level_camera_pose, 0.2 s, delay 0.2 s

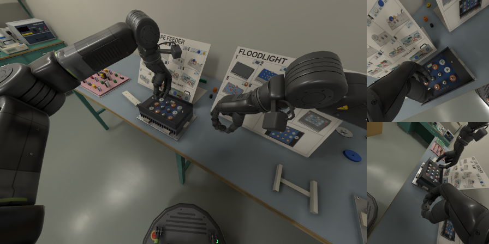R 122 312 238, 0 100 0, -78 0 63, 18, tips 15 29 125, 24 62 126, 6 63 125, -10 43 56, -22 42 51. L -99 311 402, -26 91 -33, -45 -42 -79, 23, tips 15 -28 124, 23 -66 125, 7 -66 126, -10 -41 66, -21 -40 59. Base. Head 4 42. Camera 455, -1 77 64, 100 2 0
R530578310500600500422500563018t500500500i500500500m500500500r500500500l500500500 L475578350474591467455458421023t500500500i500500500m500500500r500500500l500500500 B500500500 E500500

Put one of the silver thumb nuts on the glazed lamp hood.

R529578311500600500422500563003t502512497i498490497m500497498r500499500 L474579352474591466455458421023m500500499 B546571488
